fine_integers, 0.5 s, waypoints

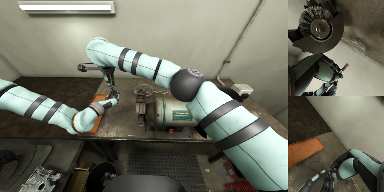R 493 183 254, -16 1 -99, 97 17 -15, 5, tips 13 30 104, 18 44 104, 3 50 105. L 481 180 216, 98 19 -2, -19 98 6, 3, tips 12 -32 105, 17 -47 105, 3 -48 105. Base. Head 2 40. Camera 105 3 551, 73 2 -68, 3 -100 0
49265,18347,25370,-19405,-23045,1470,464,1332,2955,10422,1795,4388,10447,329,4970,10475,48073,18025,21600,-1025,15961,2000,264,1229,-3185,10485,1680,-4658,10525,272,-4762,10496,0,0,0,305,6994

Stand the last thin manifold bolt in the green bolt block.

49266,18329,25383,-19412,-23043,1472,0,1362,3754,10190,1747,4136,10364,324,4403,10223,48076,18043,21599,-1037,15964,2001,878,1204,-2818,10509,1700,-4909,10531,283,-5101,10478,4,-4,0,302,6995
